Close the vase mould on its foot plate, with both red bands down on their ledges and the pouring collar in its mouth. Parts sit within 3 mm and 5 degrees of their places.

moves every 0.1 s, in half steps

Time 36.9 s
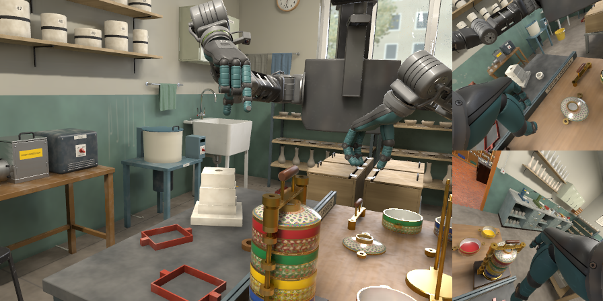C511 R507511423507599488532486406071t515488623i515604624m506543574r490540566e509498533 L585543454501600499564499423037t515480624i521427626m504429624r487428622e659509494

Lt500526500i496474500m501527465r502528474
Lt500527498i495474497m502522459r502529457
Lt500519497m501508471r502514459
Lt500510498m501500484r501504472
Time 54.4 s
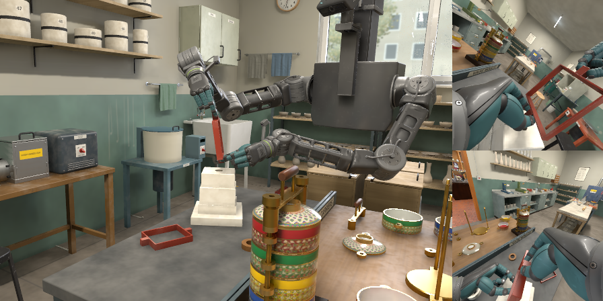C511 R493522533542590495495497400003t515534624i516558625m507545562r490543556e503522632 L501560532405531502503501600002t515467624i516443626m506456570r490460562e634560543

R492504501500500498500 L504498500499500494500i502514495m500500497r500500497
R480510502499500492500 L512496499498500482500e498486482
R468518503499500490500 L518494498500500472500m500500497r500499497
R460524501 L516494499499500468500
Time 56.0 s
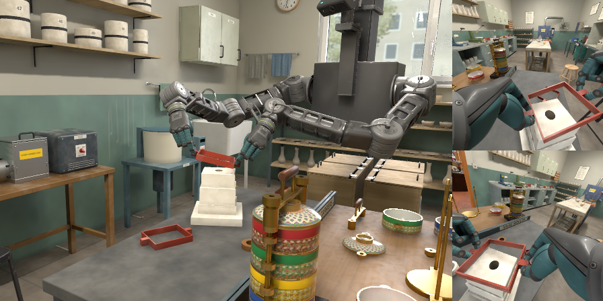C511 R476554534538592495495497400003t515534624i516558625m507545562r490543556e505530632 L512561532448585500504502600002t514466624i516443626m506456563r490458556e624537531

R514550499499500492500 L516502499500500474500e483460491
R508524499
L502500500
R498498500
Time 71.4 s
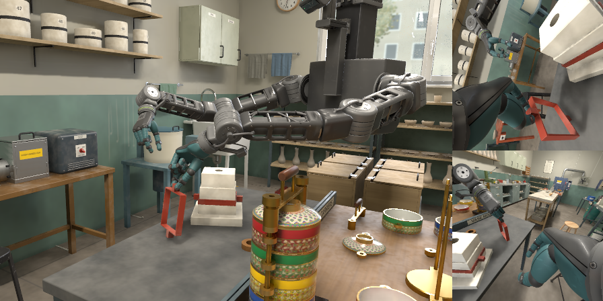C511 R440556558539591484466498406023t515520624i515573625m506543574r490540566e498529641 L468567489453584473554503416002t515465624i516441625m507455563r490457556e587520498

R537476467492494483500 L485388489498522500500
R545474462490490473500 L498388498498526500500
R547474462489488467500 L513398515500526500500e494442501
R545474462491488465500 L529414534500524500500
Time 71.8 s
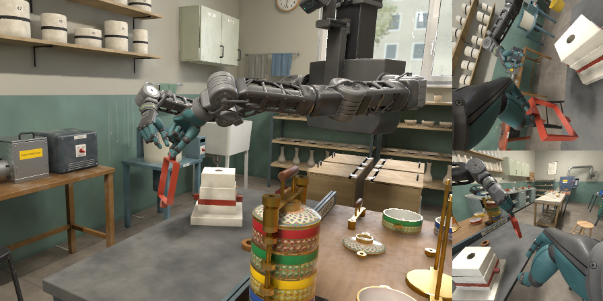C511 R449550551555582482472497404023t515520624i515573625m506543574r490540566e499528635 L466544490449584481539503408002t515465624i516441625m507455563r490457556e581507503

R543476462491488465500 L546432548500524500500
R545478462493488464500 L560448563500524500500
R547478460493486464500 L565460575500526500500
R551480459493486462500 L569468582500526498500
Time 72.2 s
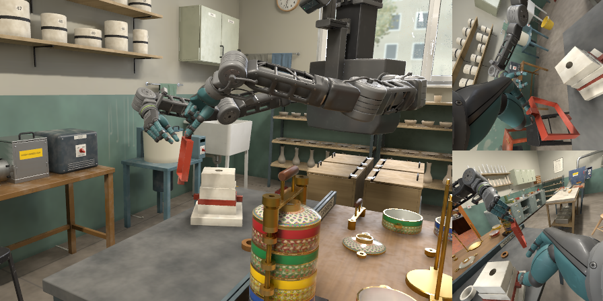C511 R459545543574565483480498402023t515520624i515573625m506543574r490540566e500524625 L477533502446583489523502403002t515465624i516441625m507455563r490457556e591508491

R555488461493486462500 L569470582502528500500e543508462
R559500465495488462500 L571472582502528500500e537506469
R561514467497488462500 L569472582502526500500e530504475
R564532470497488464500 L567472581500524498500e525502482
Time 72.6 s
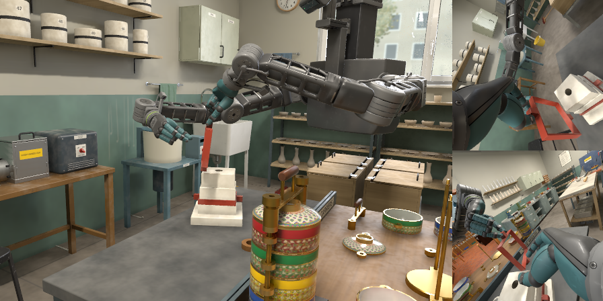C511 R471543536590542489488498401023t515520624i515573625m506543574r490540566e503523615 L491527519445583499505502400002t515465624i516441625m507455563r490457556e599509485

R562542477497488470500 L563474575500522498500e519500486
R553546485498494482500 L551478560502514500500e515502489
R540542493 L536484543e511500491
R522524498 L518492523502502500500e506500495
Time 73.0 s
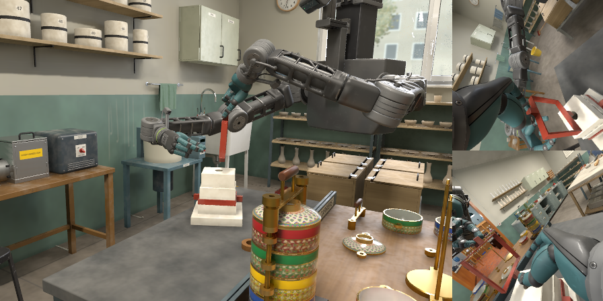C511 R482551533595529493493499400023t515520624i515573625m506543574r490540566e507533614 L501523532446584505495502400002t515465624i516441625m507455563r490457556e603509482

R506506499 Le502494498
hold
hold
R500500500
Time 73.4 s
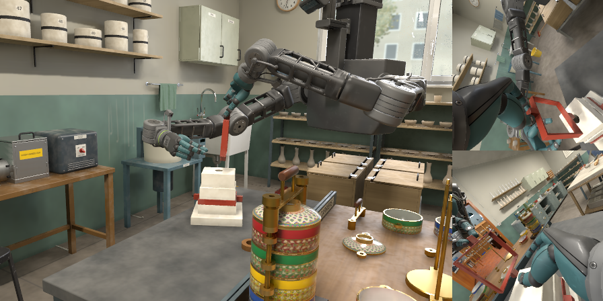C511 R483552533595529493493498400023t515520624i515574625m506543574r490540566e508535616 L502523533446584505494503400002t515465624i516441625m507455563r490457556e603509482

hold
R504504500t500504500i500495500
R520512498500498498500 L500498500
R536522497500498496500t501500500i500499500
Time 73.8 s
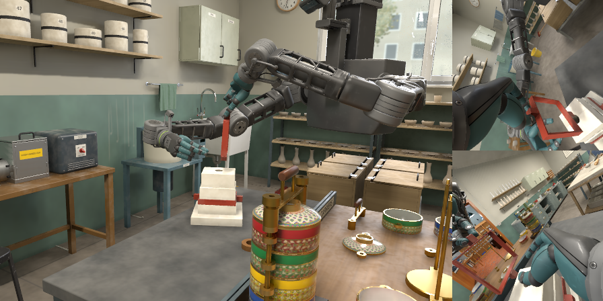C511 R485553533595529493493498400019t515523624i515570626m506543574r490540566e508537616 L502523533446584505494503400002t515465624i516441625m507455563r490457556e603509482

R550526496499500494500t500505499i500495499m500500499r500500499
R552522498497500492500t500499500i500499500m500500501r500500501
R546514498t500505499i500494499m500500499r500500499
R534504497498500496500t501508499i501491498m500500497r500500497
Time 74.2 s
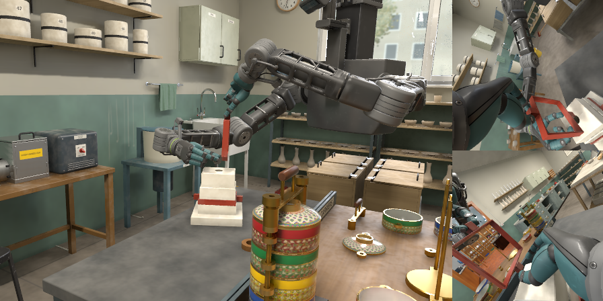C511 R494557532597525493494498400016t515525624i515568625m506543574r490540566e513548621 L502523533446584506494503400002t515465624i516441625m507455563r490457556e603509482

R518500498t500499500i500501500m500500499r500500499
Rt500498501m500500502r500500501
Ri499505501m500500502
Rm500500501
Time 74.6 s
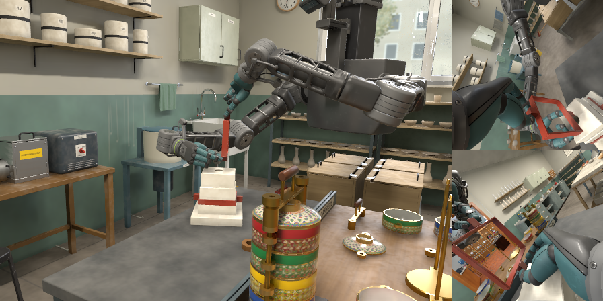C511 R497557532597524493494497400015t515526624i515568625m506543574r490540565e514551622 L502523533446584505494503400002t515465624i516441625m507455563r490457556e603509482

Rt500502500i500499500
R502500500t500505500i500496500
R506500499t500505500
Rt500504500i500496500
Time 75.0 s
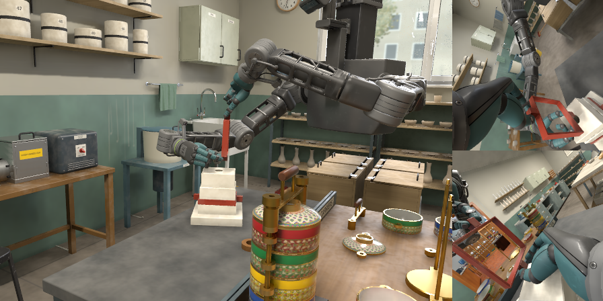C511 R497557532597524493494497400010t515529624i515565625m506543574r490540566e514551623 L502523533446584505494503400002t515465624i516441625m507455563r490457556e603509482

Rt500504500i500496500
Rt500504500i500496500
Rt500504500i500496500
Rt499504500i500496500
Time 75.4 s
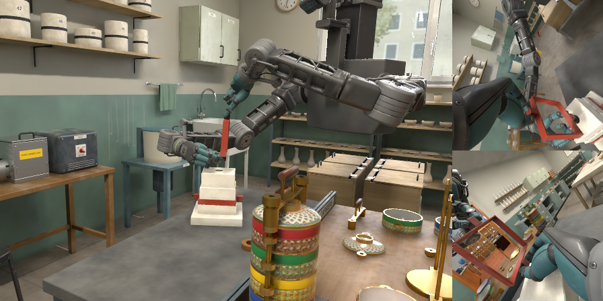C511 R497557532597524493494497400004t515533624i516561625m506543574r490540566e515551623 L502523533446584505494503400002t515465624i516441625m507455563r490457556e603509482

Rt500499500i501496500
Rt500503499i500497499
Rt501509497i501493497m500500498r500500498
Rt501515495i501490496m500500497r500500497
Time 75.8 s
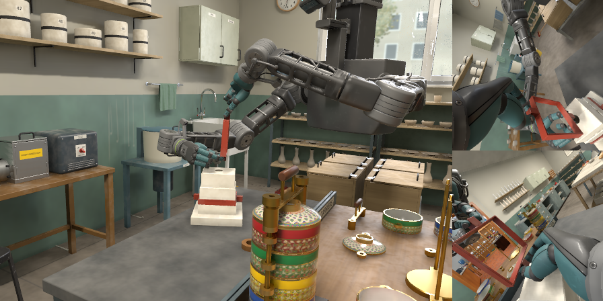C511 R497557532597524493494497400003t515534624i516559625m506543574r490540565e515551623 L502523533446584505494503400002t515465624i516441625m507455563r490457556e603509482

Rm500500497
Rt501512496i502489496m500500497r500500497
R498500500500500502500m500500497r500500497 L502500500500500502500
R488498501501500514500m500500497 L512504499500500504500
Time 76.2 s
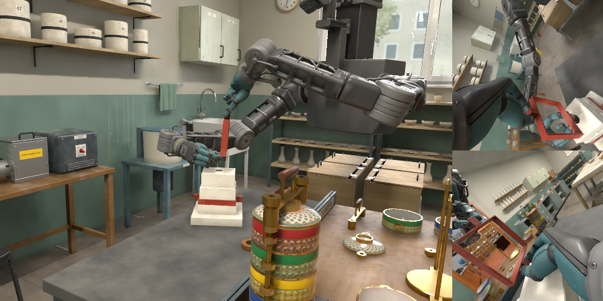C511 R497557532597524493494497400001t515535624i516559625m506544570r490540561e515551623 L502523533445584505494503400002t515465624i516441625m507455563r490457556e603509481

R480496502500500524500m500500497r500500497 L522510498501500508500
R478494500501500530500 L532516497501500508500
R482494500501500530500m500500497r500501497e483480514 L536522497501500506500
R486494501503500530500 L536526497
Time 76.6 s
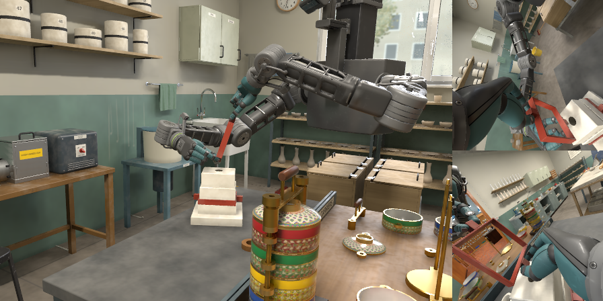C511 R494558532591542493494497400002t515535624i516559625m506544567r490541558e511548624 L508525532441581505494503400002t515465624i516441625m507455563r490457556e610512478

R486494501501500530500m500500497 L532530497502500498500
R488496501500500528500t502512496m500501498r500501499 L528536500501500494500
R488496499500502526500 L526540498499500492500
R488498501502502524500 L522544498499500490500
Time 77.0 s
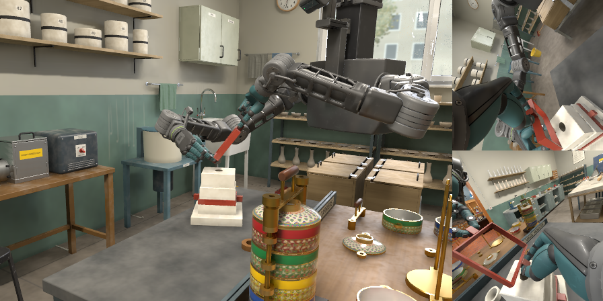C511 R491558532580559493494496400002t514535624i516559625m507544564r490542557e509546627 L514532532443582506494503400002t515465624i516441625m507455563r490457556e616516476

R486500501502500526500t504512497m500501499r500501499 L518546496501500490500
R486500499502500526500 L516550499501500490500
R486500499500500526500 L512554499499500492500
R486502501500500526500 L508556499499500494500
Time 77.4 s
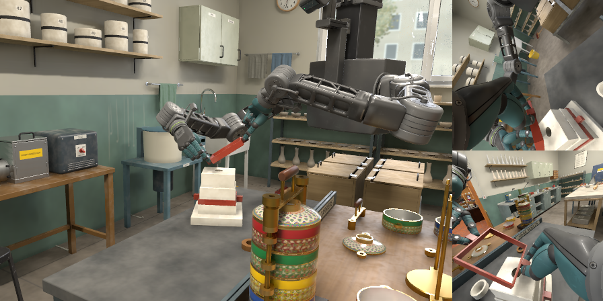C511 R487558533569572494494497400002t514535624i516559625m507545563r490543556e508544629 L518542532449586506495504400002t515465624i516441625m507455563r490457556e618520475

R486504501502500528500 L502558498
R486504501503500530500 L498560498e512522501
R486504499503500530500 L494560499500502504500e510524503
R484504499503500530500 L488558499501502508500e506526505
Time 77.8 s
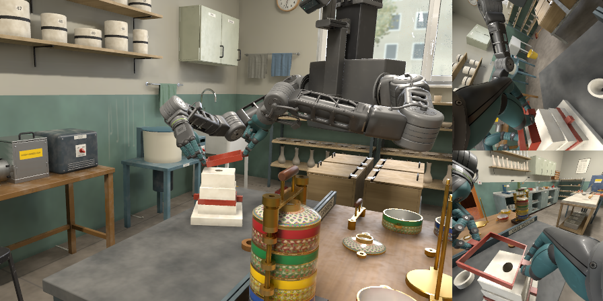C511 R484560533553585495495497400002t515535624i516559625m507545563r490543556e506543631 L518554532449586506494504400002t515465624i516441625m507455563r490457556e620524476

R482504502502502524500 L484548499501500508500
R488502501499502514500 L488528501
L494510501500500502500
hold
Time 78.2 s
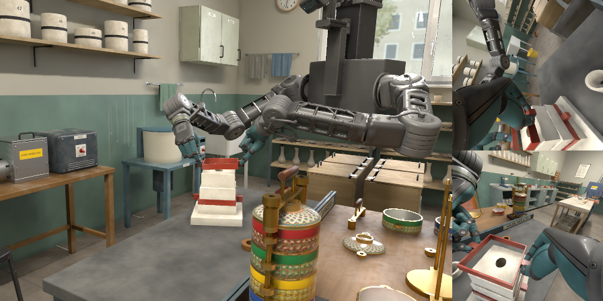C511 R481561533542590495495497400002t515535624i516559625m507545563r490543556e506543633 L516560532446584507494504400002t515465624i516441625m507455563r490457556e620528477

hold
R498500500500500502500 L498502500500502502500
R496502502500502504500 L498508500502502504500
R494504505501504506500 L496512500503502506500
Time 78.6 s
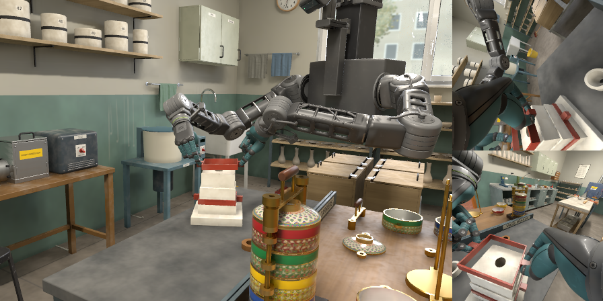C511 R481561533541591495494497400002t515535624i516559625m507545563r490543556e506543633 L515561532445583507493504400002t515465624i516441625m507455563r490457556e621529477

R494506505503504506500 L496514500503502506500
R496512502 L496516500
R498520500 L498522500
R500534500 L500532500
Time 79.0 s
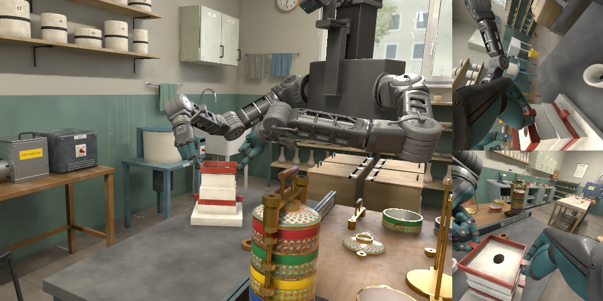C511 R480564533538592495493498400002t515535624i516559625m507545563r490543556e506543634 L515564532442581509492505400002t515465624i516441625m507455563r490457556e621531478

R500542500 L500542502
R500544500 L500544500
R500538500 L500538500
R500530500 L500530500
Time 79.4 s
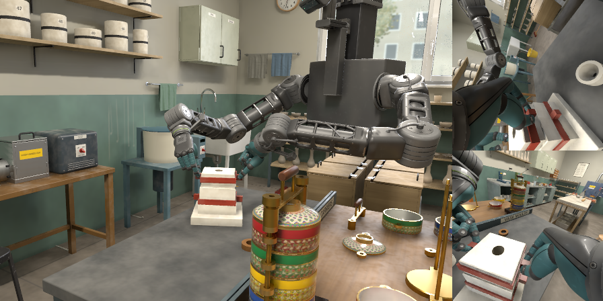C511 R480572533539592495493498400002t515535624i516559625m507545563r490543556e508546634 L515573532443581509492505400002t515465624i516441625m507455563r490457556e622535479

R500522500 L500522500
R500512500t504512496 L500512500
hold
hold
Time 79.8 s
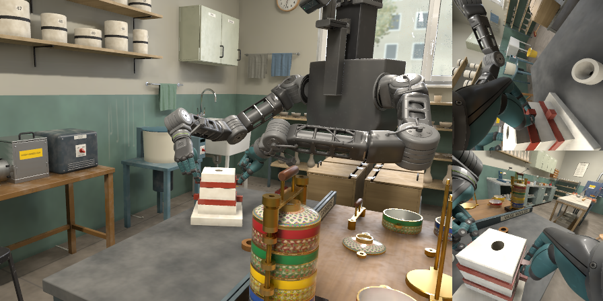C511 R480575534539592495493498400003t516535624i516559625m507545563r490543556e508547634 L515576532443581509492505400002t515465624i516441625m507455563r490457556e622536480

R500498500t503509497i501492498 Lt501489497i501509497
Rt501503499i500497499 L500498500t500496499i500503499
Rt500499500i500501500 Lt500501500i500499500
R500496500t500497500i500503500 L500496500t500503500i500497500
R496486500t500495500i500505500 L506486499t500505500i500495500e505486492
R490470501t500485500i500514500m500498504r500498504 L514474499t500515499i499485499m500502503r500502504
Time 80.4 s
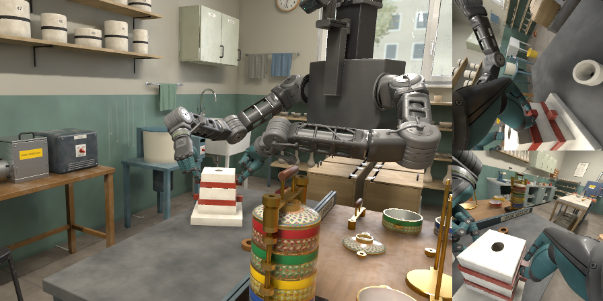C511 R479573534539592495493498400009t516531624i516564625m507545563r490543556e508547634 L516574532443581509492505400008t515469625i516437625m507455563r490457556e622535479

R484454501t499488500i499511500m500499504r500497506 L522458496t500512500i499488500m500501503r500503506
R482442502m500498508r500497507 L526448494m499501509r500502508
R484444503t500498500m500499507r500499506 L526446496i500499500m499501507
R486454501m500500506r500500504 L522458496m500500506r500500504
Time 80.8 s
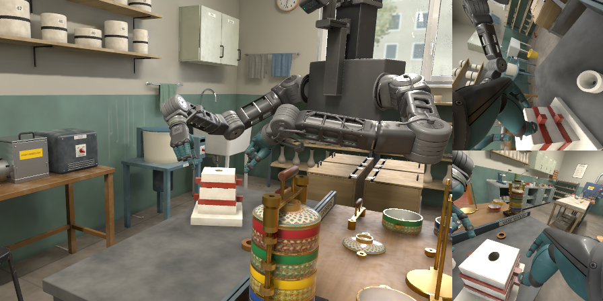C511 R476562534539592495493497400023t515520624i515573625m507543572r490540564e505542633 L520564531443581509492505400023t515480625i515426625m506457572r490460564e626531476

R492474501r500501503 L512476499
Rm500501502 L504490500m500499502r500500502
hold
L500500500
hold
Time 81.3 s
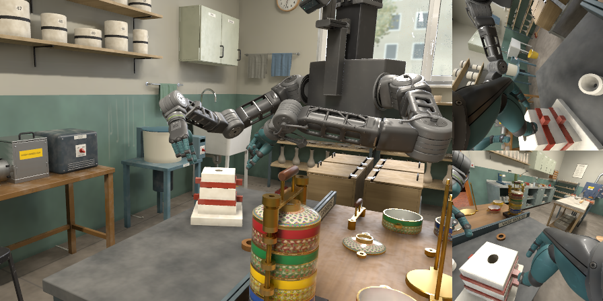C511 R475560534539592495493498400023t515520624i515573625m507544574r490541566e505541632 L521562531443581509492505400024t515480625i515427625m506456574r490460566e627530475

hold
hold
L500502500
hold
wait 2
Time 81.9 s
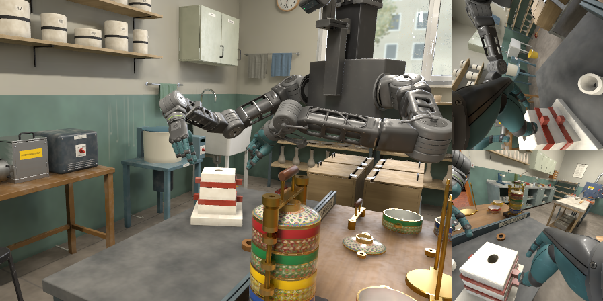C511 R475560534539592495493498400023t515520624i515573625m507544574r490541566e505541632 L521562531443581509492505400024t515480625i515427625m506456574r490460566e627530475

R526500502500502502500t500488500i500512500 L511492487500492498500
R554500501500506502500t500479500i500521500 L522484474502482496500
R587502503498514504500 L527482468505470494500
R605500503498524504500e517540561 L526486472507466491500
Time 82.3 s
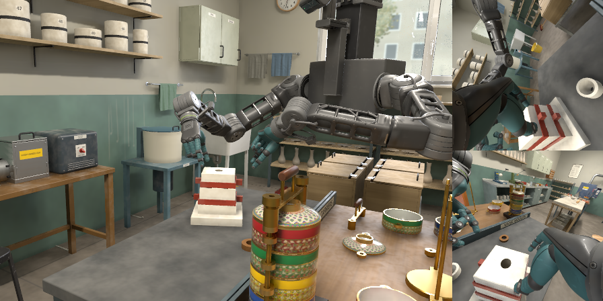C511 R487560534536593492486497401052t515502625i515593625m507544574r490541566e506545637 L525559526445583502507507400024t515480625i515427625m506456574r490460566e633528473

R617498504499530506500 L520486474507462491500
R619498504501530506500 L518484474507462491500e539474487
R621498502501530506500 L520484474507462493500
R621498502501532506500 L520484474507462493500
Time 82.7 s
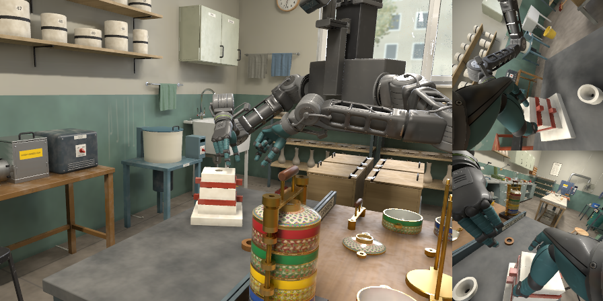C511 R511560535529595485465496406055t515499624i515594625m507544574r490541566e510552647 L530556520450586493533511406024t515480625i515427625m506456574r490460566e641524471

R621500502501532506500 L520486474509462493500
R619504502501530506500 L518486474509462493500
R614516500501530508500 L520484472510462495500
R606536501503532508500 L520484474510462497500
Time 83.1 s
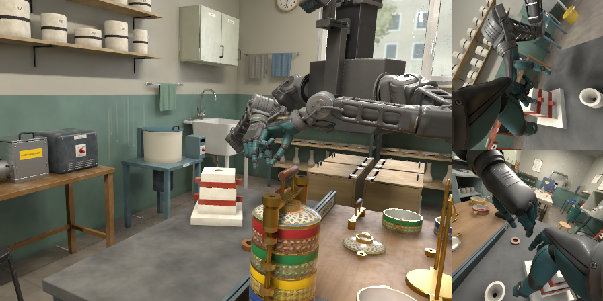C511 R534562535520596480446494416055t515499624i515594625m507544574r490541566e516559645 L534554515456589486557515419024t515480625i515427625m506456574r490460566e648521470

R585566503503532506500 L520486474510462497500
R558592503503530506500 L520486474512464497500
R530604501503524506500 L518486472512462497500
R512600501502518504500 L518486472512462497500
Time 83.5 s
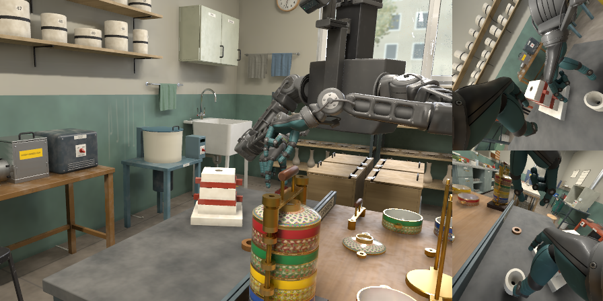C511 R544580535513597478431493428055t515499624i515594625m507544574r490541566e526568644 L538551509463591482576519438024t515480625i515427625m506456574r490460566e655518469

R500584500 L518486474510462499500
R498564500e510508519 L520484474510462499500
R498534500e501502510 L520484474512462501500
Re498500504 L520486472512462501500e526486502
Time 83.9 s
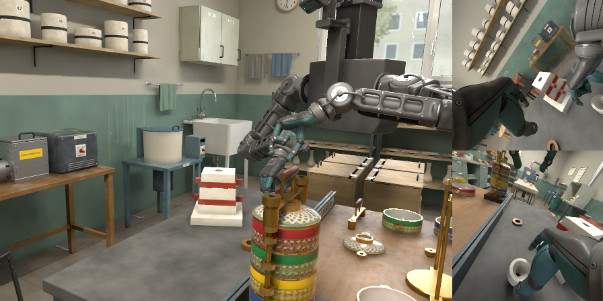C511 R544591536512597479429493430055t515499624i515594625m507544574r490541566e529570648 L542548504468593480589523462024t515480625i515427625m506456574r490460566e661517470

L520486472510462501500
L520484470510462501500
L523482468510464503500
L527480462510466505500
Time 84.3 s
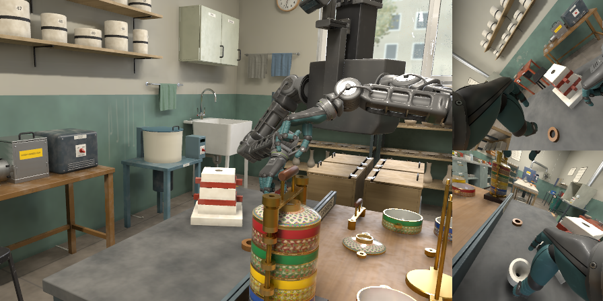C511 R544591536512597479429493430055t515499624i515594625m507544574r490541566e529570648 L547545498472594479596526487024t515480625i515427625m506456574r490460566e666515470

L533480459506478503500
L533478459502490502500
L522486472
hold
